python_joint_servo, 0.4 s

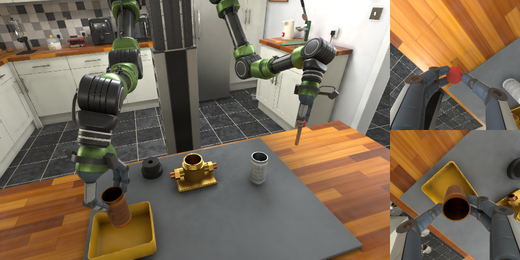R joints 10 51 50 -17 -67 -152, 783 -373 162, -3 2 -100, -81 59 4, 41, tips 0 -29 145, 12 30 147, -12 30 147. L joints 11 28 89 32 -95 128, 646 279 144, -3 4 -100, 65 -76 -5, 19, tips 0 19 145, 12 -17 146, -12 -17 146. Torso joints 682. Base. Camera 1186 -278 551, -82 24 -53, 31 95 -5
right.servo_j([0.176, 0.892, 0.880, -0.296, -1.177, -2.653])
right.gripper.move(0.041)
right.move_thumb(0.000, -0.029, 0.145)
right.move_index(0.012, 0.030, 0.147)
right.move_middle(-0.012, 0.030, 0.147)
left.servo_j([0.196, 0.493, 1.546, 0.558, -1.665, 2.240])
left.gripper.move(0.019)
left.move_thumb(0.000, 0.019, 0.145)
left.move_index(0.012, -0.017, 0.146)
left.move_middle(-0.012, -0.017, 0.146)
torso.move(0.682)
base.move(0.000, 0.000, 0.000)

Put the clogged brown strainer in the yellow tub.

right.servo_j([0.175, 0.905, 0.701, -0.323, -1.018, -2.593])
right.gripper.move(0.027)
right.move_thumb(0.000, -0.013, 0.141)
right.move_index(0.012, 0.016, 0.144)
right.move_middle(-0.012, 0.015, 0.143)
left.servo_j([0.196, 0.493, 1.548, 0.558, -1.666, 2.241])
left.gripper.move(0.004)
left.move_thumb(0.000, -0.004, 0.134)
left.move_index(0.012, 0.001, 0.139)
left.move_middle(-0.012, 0.002, 0.139)
